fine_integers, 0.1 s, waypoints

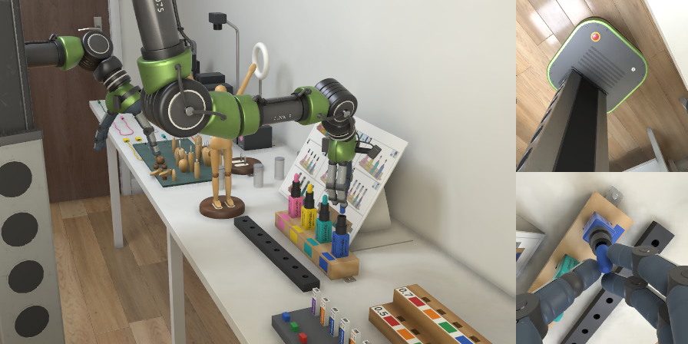R 530 -267 175, -5 -8 -100, -90 -43 8, 1, tips 0 -9 146, 12 12 147, -12 6 146. L 236 160 243, 0 0 -100, 57 -82 0, 126, tips 0 75 145, 12 -74 147, -12 -74 147. Base. Camera -415 -1144 697, 59 73 -34, 78 -63 1
52974,-26682,17512,25781,-16289,-30,133,0,-920,14591,1152,1239,14734,-1151,606,14594,23588,16002,24330,-29941,-9409,30,12610,0,7518,14543,1151,-7409,14653,-1151,-7409,14653,0,0,0

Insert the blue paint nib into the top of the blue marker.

53017,-26627,15712,25783,-16300,-81,0,0,-589,14472,1151,595,14481,-1152,585,14584,23551,16012,24336,-29935,-9415,-13,12610,0,7519,14542,1151,-7410,14652,-1152,-7410,14652,3,10,0
